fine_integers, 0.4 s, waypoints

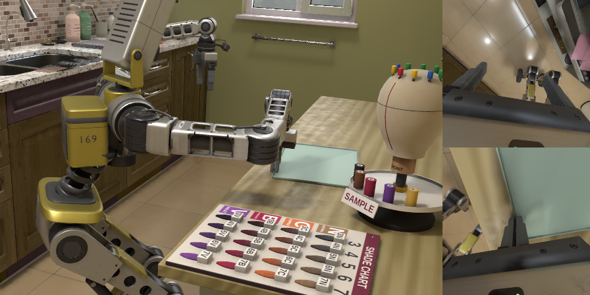R 474 -131 17, 0 -1 -100, 84 -55 0, 3. L 405 343 180, 0 0 -100, 0 -100 0, 110. Base. Camera -238 -1503 568, 35 89 -31, 94 -35 5
47447,-13143,1726,27608,14908,-81,257,40522,34303,17979,-31408,-7,-8,11000,0,0,0

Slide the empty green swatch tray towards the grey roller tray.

52350,-10182,1725,27226,15526,14,19,40533,34307,17986,-31412,-3,-4,11000,0,1,-2
